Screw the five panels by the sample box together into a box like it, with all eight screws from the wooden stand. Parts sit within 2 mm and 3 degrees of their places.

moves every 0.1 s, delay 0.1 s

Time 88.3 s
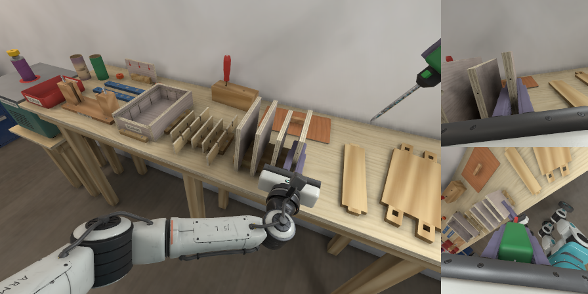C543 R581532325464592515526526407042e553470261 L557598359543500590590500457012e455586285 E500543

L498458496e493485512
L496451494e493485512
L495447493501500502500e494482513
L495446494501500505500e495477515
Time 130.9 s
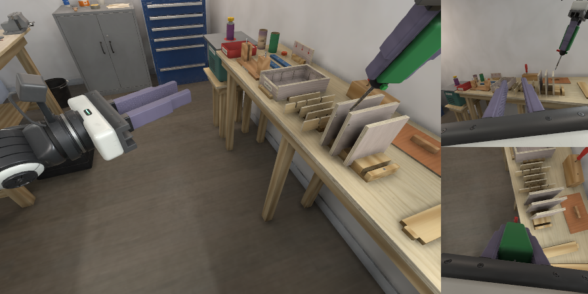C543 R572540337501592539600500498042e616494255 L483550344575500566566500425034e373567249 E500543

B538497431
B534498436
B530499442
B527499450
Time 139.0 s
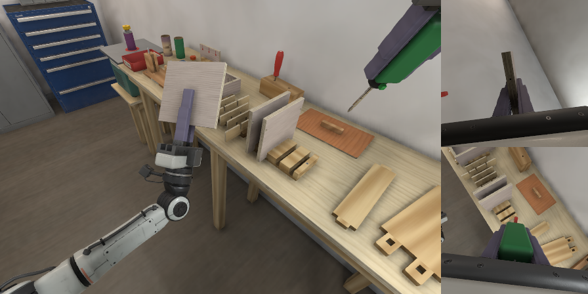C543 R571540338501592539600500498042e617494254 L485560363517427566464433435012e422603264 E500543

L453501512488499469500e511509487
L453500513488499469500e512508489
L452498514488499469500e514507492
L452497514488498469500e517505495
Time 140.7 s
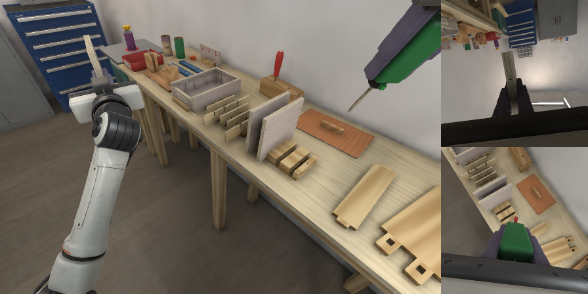C543 R571540338501592539600500498042e617494254 L425558382453500588412500453012e438604266 E500543

B482500516
B474499521
R499498499 L499499498 B467499527
B461499533
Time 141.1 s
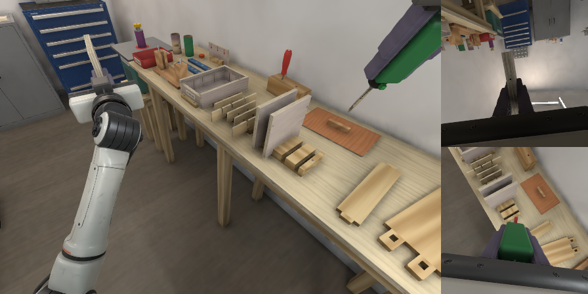C543 R571540338501592539600500498042e617494254 L425558382453500588412500453012e438604266 E500543

B455499538
L499499499 B449498542
B444498546
R500498499 B440497550
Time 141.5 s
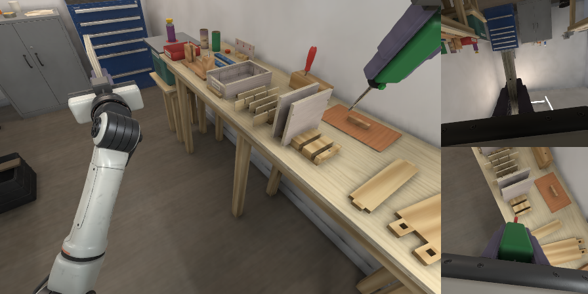C543 R571540338501592538600500498042e617494254 L425558382453500588412500453012e438604266 E500543

B437497553
B434496556
R500499499 L500499499500499500500 B432496558
B430496559
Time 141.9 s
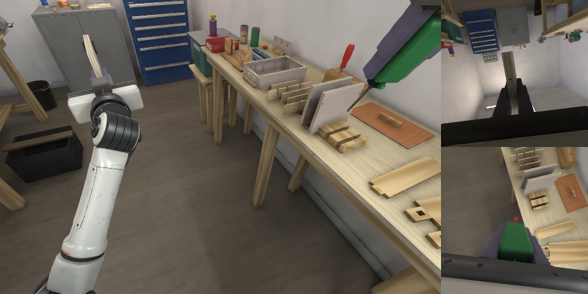C543 R571540338501592538600500498042e617494255 L425558382453500589411500453012e438604266 E500543

B430496559
B430496558
B431497557
B433497556
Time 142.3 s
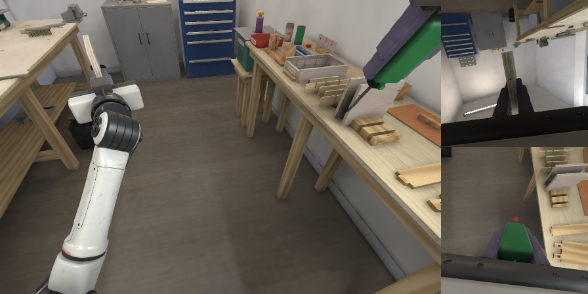C543 R571540338501592539600500498042e617494255 L425558382453500588412500453012e438604266 E500543

B436497554
B439497552
B443497548
B448497544
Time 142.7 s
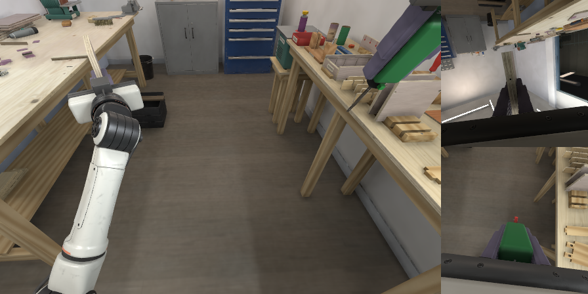C543 R571540338501592539600500498042e616494255 L425558382453500588412500453012e438604266 E500543

B453498539
R501500500 B459499534
B466499529
L501500501 B473500523
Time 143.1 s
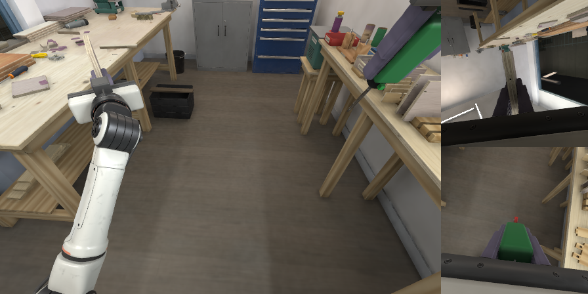C543 R571540338501592539600500498042e617494255 L425558382453500588412500453012e438604266 E500543

B479500517
R501499500 L501500501 B486500511
B494500505
B499500499
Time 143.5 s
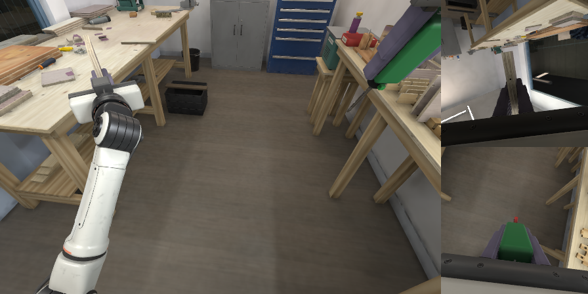C543 R571540338501592539600500498042e617494255 L425558382453500588412500453012e438604267 E500543

B501500494
B501500489
B500500484
B499500478
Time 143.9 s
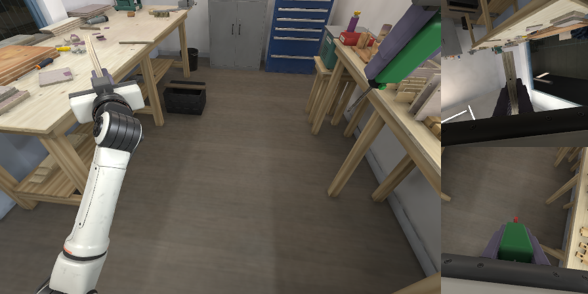C543 R571540338501592539600500498042e617494254 L425558382453500588412500453012e438604266 E500543

R501499499 L501499500500501500500 B499500473
B500500469
L501499500 B500500465
B500500460
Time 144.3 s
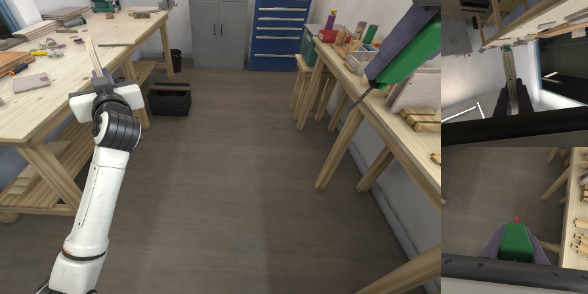C543 R572540338501592539600500498042e617494254 L425558382453501588412500453012e438604266 E500543

B500500455
B500500451
R501499499 B500500447
B500500443
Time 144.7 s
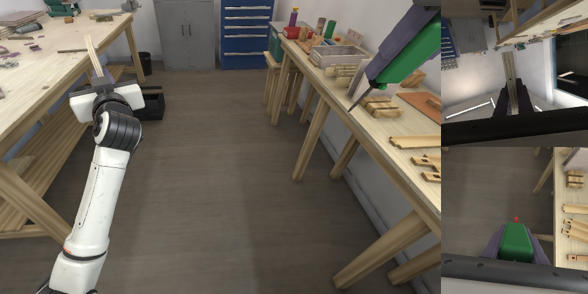C543 R572540338501592539600500498042e617494254 L426558382453501588412500453012e438604266 E500543

L501499500 B500500439
B500500436
B500500433
B500500430
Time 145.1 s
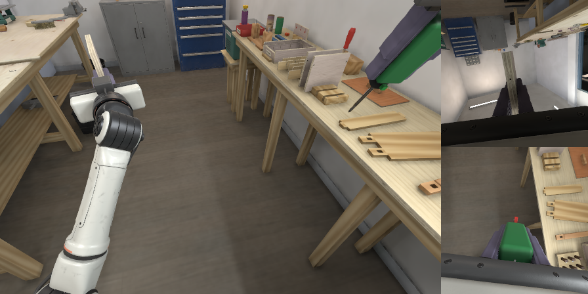C543 R572540338501592539600500498042e618494251 L426558382453501588412500453012e440604268 E500543

B500500427
B500500424
B500500422
B500500420
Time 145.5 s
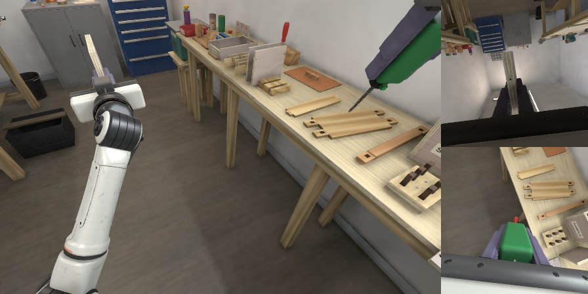C543 R572540338501592539600500498042e617494254 L426558382453501588412500453012e438604266 E500543

B500500419
B500500418
R500499499 B500500416
B500500415
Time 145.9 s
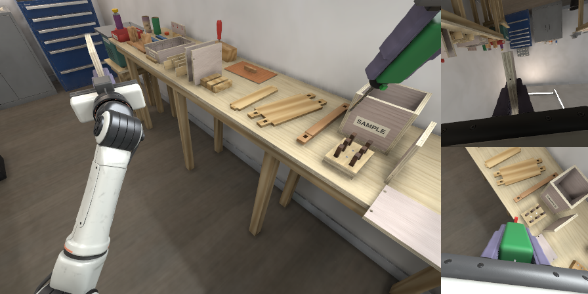C543 R572540338501592539600500498042e617494254 L426558382453501588412500453012e438604266 E500543

L501499500 B500500415
B500500415
B500500416
B500500416
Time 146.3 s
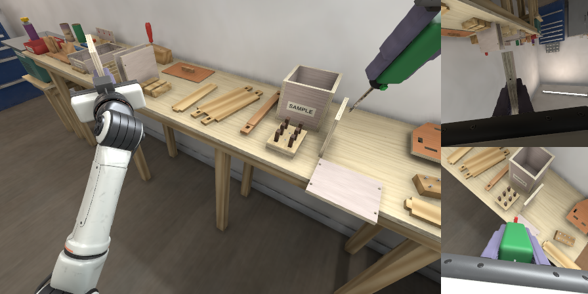C543 R572540338501592539600500498042e619494250 L426558382453501588412500453012e440604269 E500543

B500500417
B500500418
B500500419
B500500420
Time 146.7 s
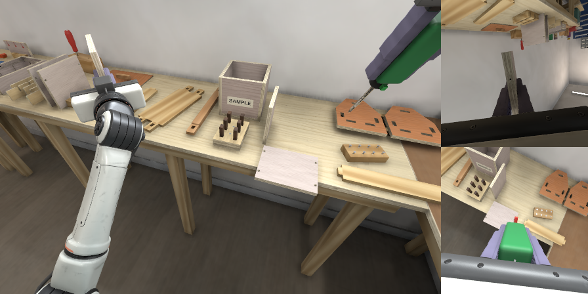C543 R572540338501592539600500498042e617494254 L426558382453501588412500453012e439604267 E500543

B500500423
B500500425
L499500499 B500500428
B500500430
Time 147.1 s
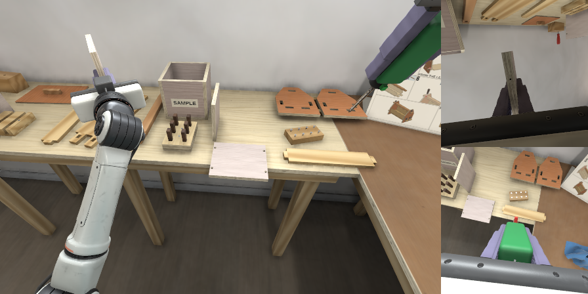C543 R572540338501592539600500498042e617494254 L426558382453501588412500453012e439604267 E500543

B500500433
B500500437
L500499499 B500500441
B500500444
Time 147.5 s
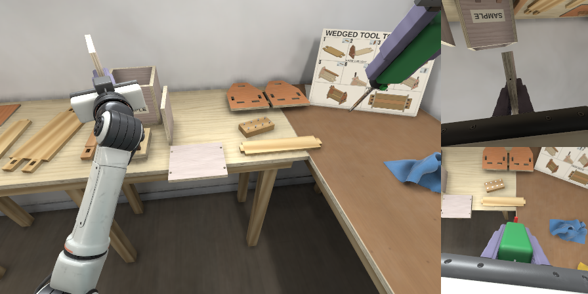C543 R572540338501592539600500498042e617494254 L426558382453501588412500453012e438604266 E500543

B500500448
B500500452
L499500500 B500500456
R499499500 B500500461
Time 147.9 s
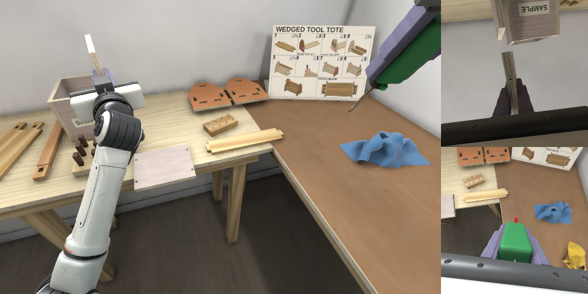C543 R572540338501592539600500498042e617494254 L426558382453501588412500453012e438604266 E500543

B500500465
L499499499 B500500470
B500500475
B500500480
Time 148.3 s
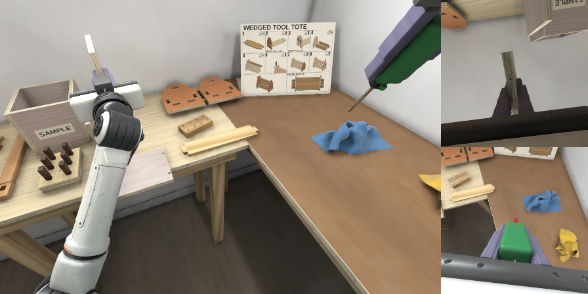C543 R572540338501592539600500498042e617494254 L426558382453501588412500453012e438604266 E500543

B500500485
R499498500 L499500499 B500500490
B500500495
hold
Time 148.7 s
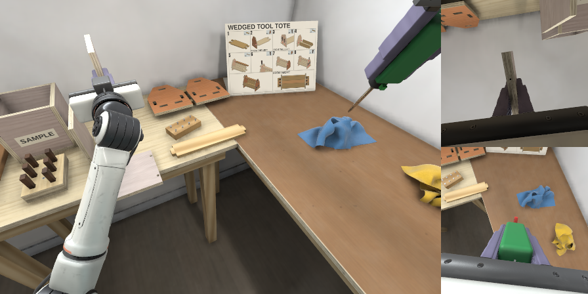C543 R572540338501592539600500498042e617494254 L425558382453501588412500453012e438604266 E500543

hold
L501512505
L503527510
L504540515
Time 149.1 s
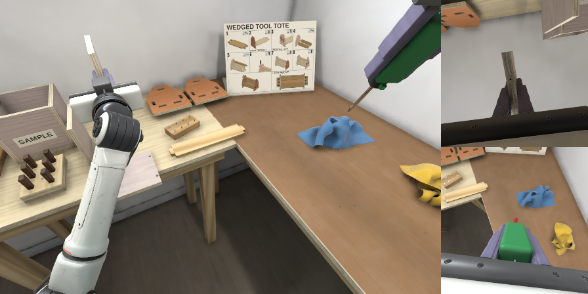C543 R571540338501592539600500498042e617494255 L425558382453500589411500453012e438604266 E500543

L504546518500501500500
L505550519e499502496
L504550519500501500500
L504546518
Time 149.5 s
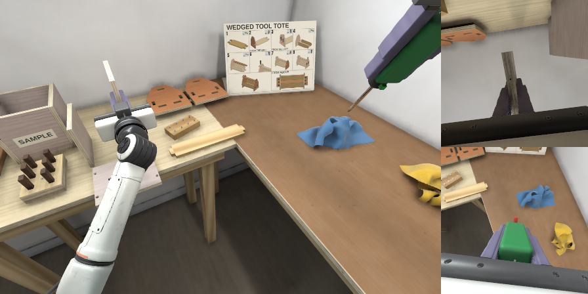C543 R571540338501592539600500498042e617494255 L427580390454500589411500454012e439606263 E500543

L505541516500501499500
L503532510500501499500
L501523505
L500517501
